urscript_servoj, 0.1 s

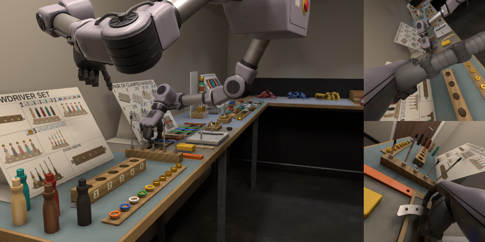R joints 19 -3 63 -145 81 88, 472 -42 876, 0 0 -100, 4 100 0, 9, tips 15 28 109, 22 61 110, 5 43 69, -12 41 61, -27 38 55. L joints 7 56 108 -102 86 137, 390 329 1117, -8 15 -99, -49 85 17, 75, tips 122 -2 33, 30 -143 97, 5 -41 64, -11 -38 59, -27 -36 55. Torso joints 763. Base. Camera -302 959 1196, 53 -83 -18, -84 -54 0
servoj([0.3254, -0.0511, 1.0972, -2.5355, 1.4173, 1.5291]) # right
rq_move(230) # right
set_thumb([0.015, 0.028, 0.109]) # right
set_index([0.022, 0.061, 0.110]) # right
set_middle([0.005, 0.043, 0.069]) # right
set_ring([-0.012, 0.041, 0.061]) # right
set_little([-0.027, 0.038, 0.055]) # right
servoj([0.1140, 0.9724, 1.8849, -1.7890, 1.5078, 2.3967]) # left
rq_move(56) # left
set_thumb([0.122, -0.002, 0.033]) # left
set_index([0.030, -0.143, 0.097]) # left
set_middle([0.005, -0.041, 0.064]) # left
set_ring([-0.011, -0.038, 0.059]) # left
set_little([-0.027, -0.036, 0.055]) # left
set_torso([0.763])
set_base([0.000, 0.000, 0.0000])

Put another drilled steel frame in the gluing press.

servoj([0.2979, -0.0310, 1.2763, -2.5240, 1.5483, 1.6100]) # right
rq_move(255) # right
set_thumb([0.016, 0.037, 0.105]) # right
set_index([0.021, 0.052, 0.105]) # right
set_middle([0.005, 0.043, 0.068]) # right
set_ring([-0.011, 0.041, 0.060]) # right
set_little([-0.027, 0.039, 0.054]) # right
servoj([0.1139, 0.9716, 1.8855, -1.7899, 1.5079, 2.3970]) # left
set_thumb([0.122, -0.001, 0.032]) # left
set_index([0.031, -0.143, 0.097]) # left
set_ring([-0.011, -0.037, 0.059]) # left
set_little([-0.027, -0.035, 0.055]) # left
